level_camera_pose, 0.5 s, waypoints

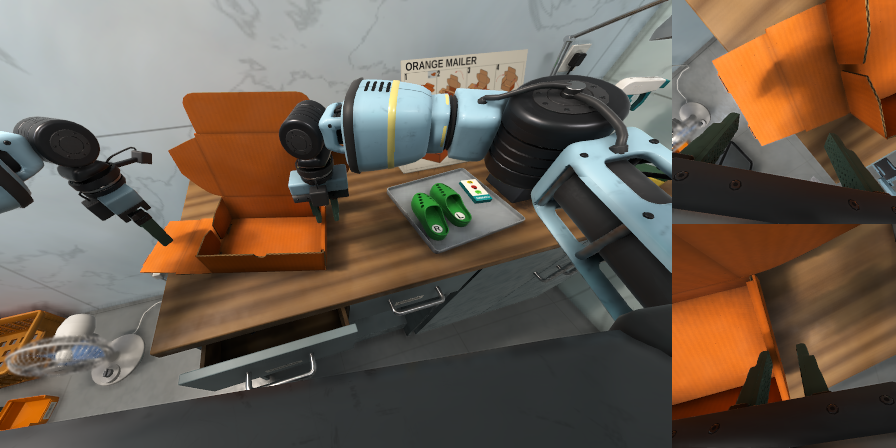R -20 385 349, 13 99 1, 99 -13 3, 30. L -409 391 312, 9 100 -4, 83 -10 -56, 100. Base. Head -8 50. Camera 484, 0 76 64, 100 0 0
R495596337513599501599487503030 L398598328509600496583490444100 B500500500 E500500

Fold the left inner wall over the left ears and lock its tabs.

R495599338513599501599487503030 L393608331512599497597488477100
